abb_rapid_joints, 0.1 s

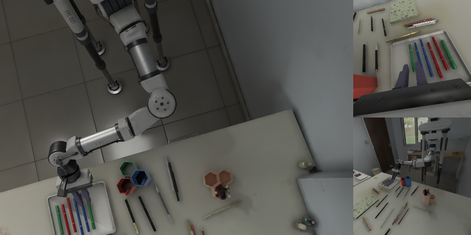R joints -4 75 95 100 152 85 -88, 740 -402 54, 71 -14 -69, -20 -98 0, 18. Torso joints 599. Camera 832 -70 1258, -17 8 -98, 45 89 -1
MoveAbsJ [-4.2,75.1,95.2,99.7,151.9,84.8,-88.4], vmax, fine, tool0;
g_MoveTo 17.6;
Set_torso [598.6];

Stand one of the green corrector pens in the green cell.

MoveAbsJ [-4.1,74.2,95.9,98.1,152.8,83.3,-88.3], vmax, fine, tool0;
